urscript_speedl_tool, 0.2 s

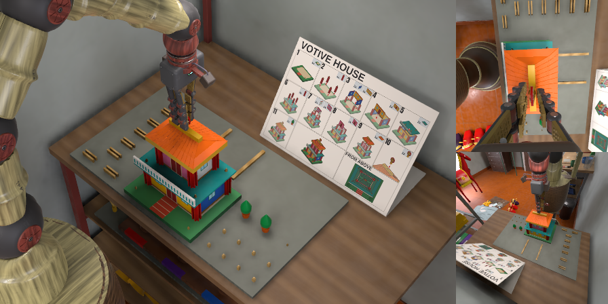R -103 1178 1159, -1 100 -1, 67 1 74, 18. Base. Camera 1461, 0 75 66, 100 0 0

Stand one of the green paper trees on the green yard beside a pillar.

speedl(in_tool([0.000, 0.000, 0.000, 0.00, 0.00, 0.00]), a=5)
rq_move(219)
set_base([0.000, 0.000, 0.00])
